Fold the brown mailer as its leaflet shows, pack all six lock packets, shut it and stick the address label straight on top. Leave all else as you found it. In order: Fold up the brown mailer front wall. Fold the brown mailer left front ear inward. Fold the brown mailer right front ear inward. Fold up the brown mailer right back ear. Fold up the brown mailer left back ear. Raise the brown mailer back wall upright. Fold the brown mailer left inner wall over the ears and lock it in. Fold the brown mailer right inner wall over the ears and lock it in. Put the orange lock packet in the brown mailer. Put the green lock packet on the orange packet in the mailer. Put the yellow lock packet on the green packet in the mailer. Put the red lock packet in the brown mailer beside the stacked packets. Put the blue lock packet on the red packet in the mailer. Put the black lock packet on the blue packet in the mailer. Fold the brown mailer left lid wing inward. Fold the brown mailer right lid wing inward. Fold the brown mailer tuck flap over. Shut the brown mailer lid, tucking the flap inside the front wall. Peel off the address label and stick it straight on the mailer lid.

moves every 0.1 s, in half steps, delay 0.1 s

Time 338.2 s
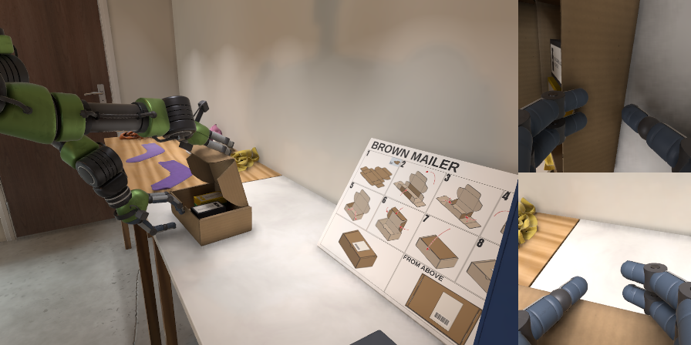C519 R473558466554551567578500437029t500476646i512522647m488523647e403509353 L442600447573550547458587473029t500524645i512477646m488478646e342509450

R449552452483500515500t500499500 L431414515
R462548456479500516500 L455424515
R475542462478500518500 L489448517
R482536469479500516500 L510470518
R490524479485500513500t500501499 L517486514
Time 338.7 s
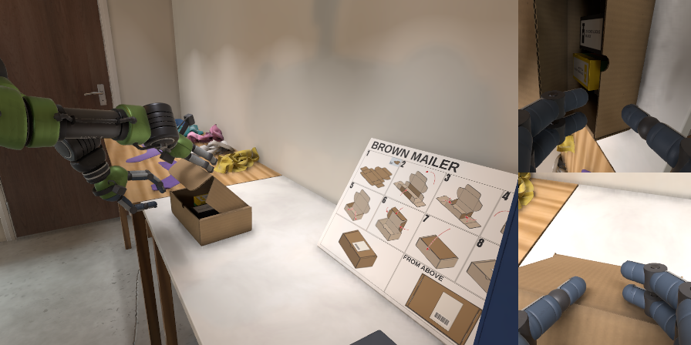C519 R463568457549563560578500437031t500475646i512522647m488523647e398508348 L431586450573550547458586473029t500524645i512477646m488477646e325506457

hold
R497504494
Rm500501500
hold
Rt500500501
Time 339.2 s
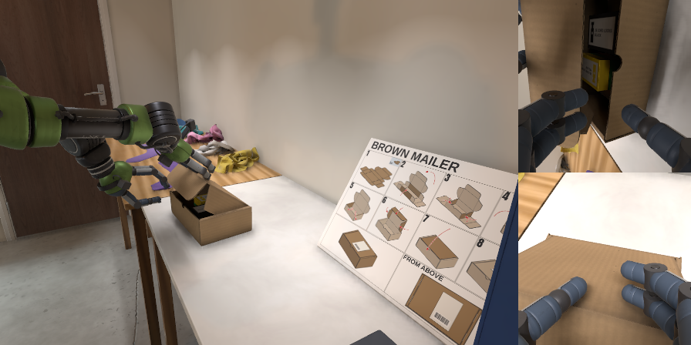C519 R462571455545570556578500437029t500476645i512522647m488522646e398508348 L433584452573550547458587473029t500524645i512477646m488477646e325506456

Rm500502500
hold
hold
L498498496
hold
hold
Rm500501501
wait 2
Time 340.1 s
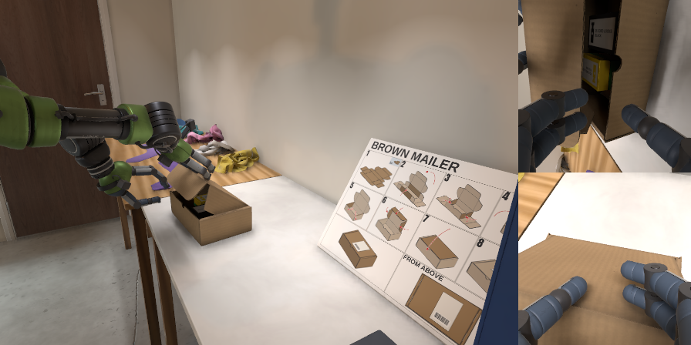C519 R462571454545570556578500437030t500476646i512522647m488523647e398508348 L433584451573550547458587473029t500524645i512477646m488477646e325506456

R496500493499500501500 L529494516
R493504490 L553492531
R488510489 L557502532
R487514488499500501500m500501500 L537518522
R486518489 L519530509
R486522489 L507534504
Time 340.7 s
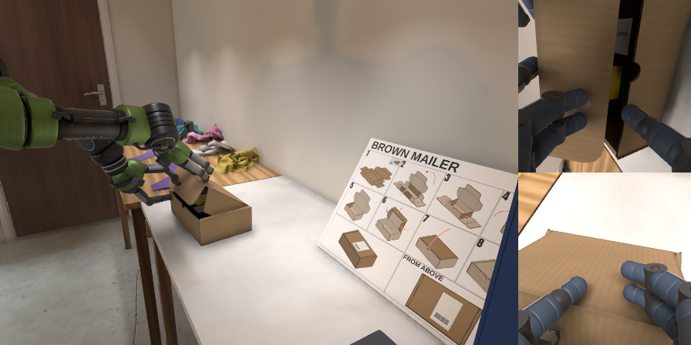C519 R461572453545570555578500437030t500476646i512522647m488523647e398508347 L440584456573550547458587473029t500524645i512477646m488478646e330507452

R484524491 L501534501
R484524491 L499532499m500498500
R487522490m500500499 L494528497m500498501
R488522492 L493522496i500498501
R488520492m500499499 L486512489m500497501
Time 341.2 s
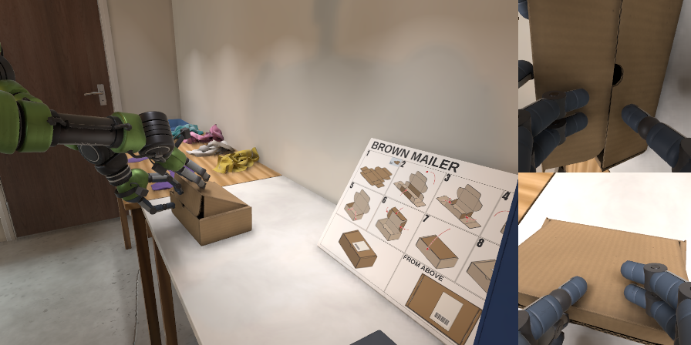C519 R459576452545571555578500437030t500476646i512522647m488524647e397508346 L441591456573550547458587473028t500524645i512478646m488478646e333508451

R490520493 L475502482
R490522493m500499500 L464494477
R490524493499500501500 L455492471m500501500
R491528495492500506500m500498500 L451488470i500500499
R493532496486500512500 L453486472
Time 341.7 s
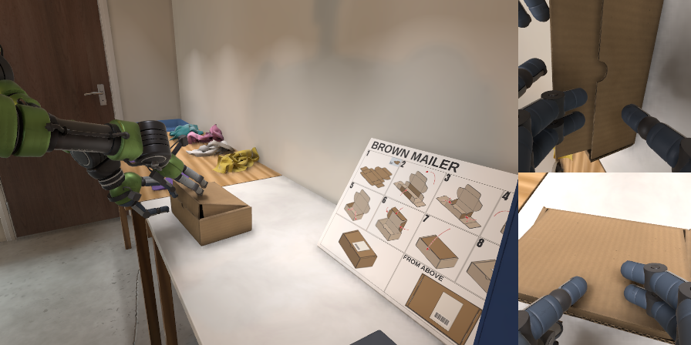C519 R457581450544571555578500437030t500476646i512522647m488524646e397508346 L436592453573550547458587473030t500524645i512477647m488476647e331508453

R494536497 L465488478
R494538497490500507500
R494534497
R494528497 Li500500501
R496518499
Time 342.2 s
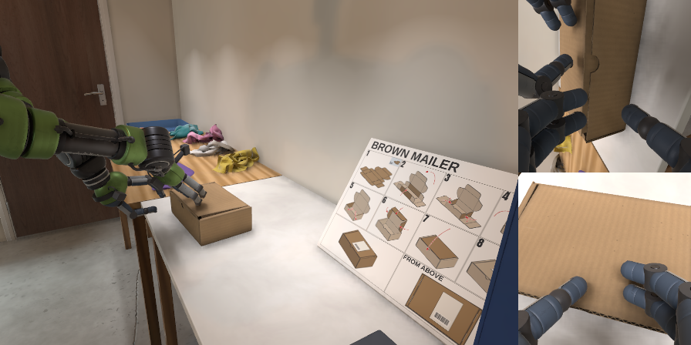C519 R456588450541577550578500437030t500476646i512522647m488523646e399509349 L430590449573550547458587473030t500524645i512477646m488477647e327507456

hold
hold
hold
R515478473499500499500t500496500i500505500m500503501
R532454440497500497500t500493500i500508500m500508501
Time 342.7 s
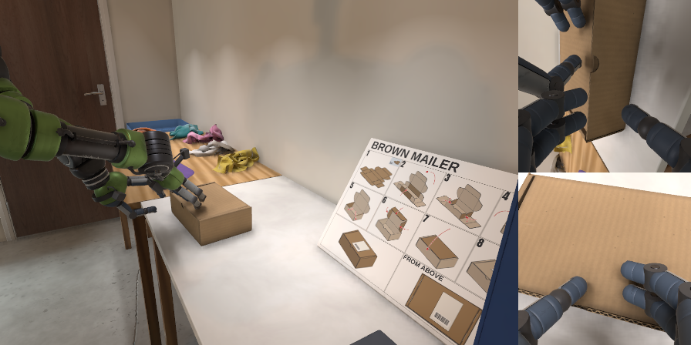C519 R456590450541577550578499437030t500476646i512522647m488523646e400509350 L430590449573550547458587473030t500524645i512477647m488477647e327507456

R557452399497500494500i500507500
R570466368494500492500m500505500 L497496500500498500500
R580486349493500490500 L499480504494492500500
R584494339491500489500 L505462513486484500500
R582498335488500489500 L512454522476474499500
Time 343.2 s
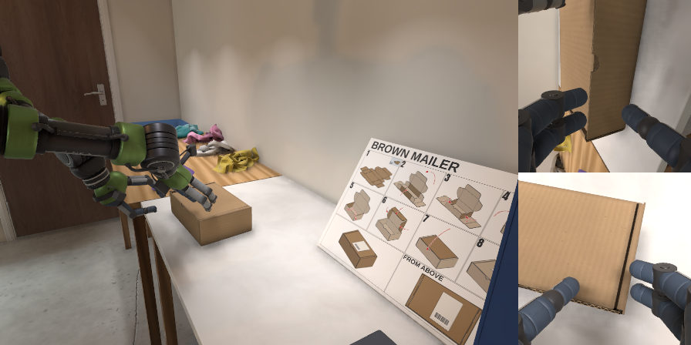C519 R466583432543577548578495438044t500469646i512530647m488530647e392508346 L430590449572550548458587472030t500524645i512477647m488477647e327507456

R581496334487500488500 L519456529467466499500
R576496332485500486500 L526464536462456500500
R573496330484502485500 L532472542456450500500
R572496328484502485500 L535478547450444500500
R572496328483502483500 L537482551449444498500
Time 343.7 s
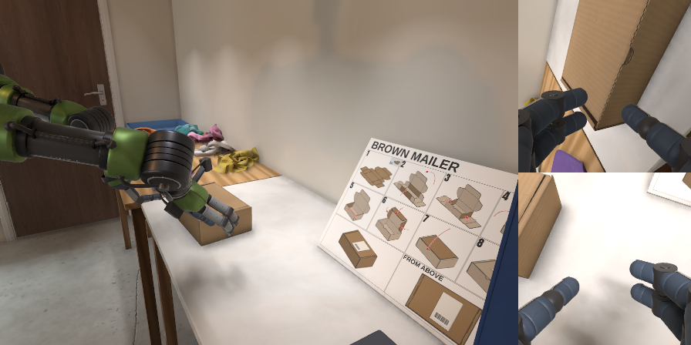C519 R482583399549576543578485439044t500469646i512530647m488530647e388508353 L434582455560561551468578446030t500524645i512477647m488477647e326507453

R569498328480500481500 L538482553448442500500
R565498327472500474500 L540482554449442498500
R559498327458500460500 L540482554449442501500
R555500326445500445500 L538484556449442501500
R549500326435498435500 L538482556449442498500
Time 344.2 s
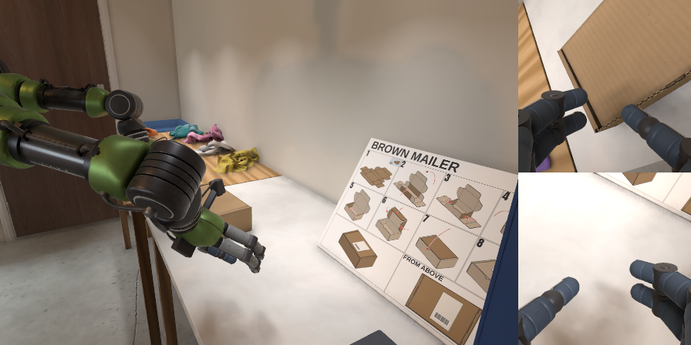C519 R495582366560573532574465443044t500469646i512530647m488530647e395508357 L441580465541579547496553415030t500524645i512477647m488477647e335508448

R546500323430498431500 L537482557449442499500
R546500323429498430500 L535482556449442499500
R546500323429498427500 L535484556448442500500
R548502325429498427500 L537484557448442500500
R545502330430500431500 L534486554450446500500
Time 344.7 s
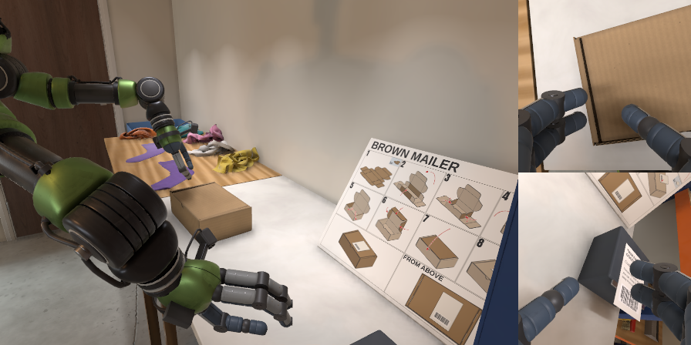C519 R506582332588547508547417469044t500469646i512530647m488530647e395508360 L448577476526592529532520407030t500524645i512477647m488477647e347509449

R529502373448502450500 L525488540465460500500
R514502422467504471500
hold
hold
hold
